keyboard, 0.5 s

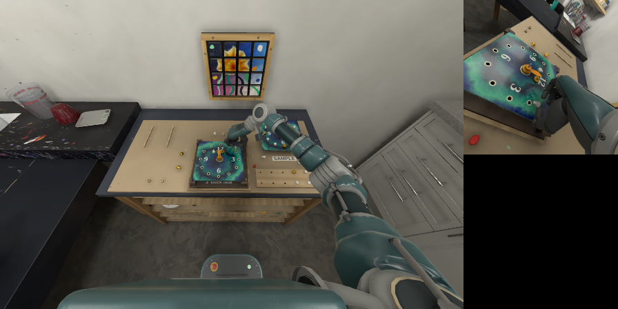R 19 585 472, -1 100 0, -100 -1 7, 11, tips 17 29 106, 18 65 107, 6 43 74, -10 40 65, -21 39 59. Base. Head 0 54. Camera 1454, 0 81 59, 100 0 0

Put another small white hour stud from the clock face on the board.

> f11 index 0 1 0 little 0 0 1
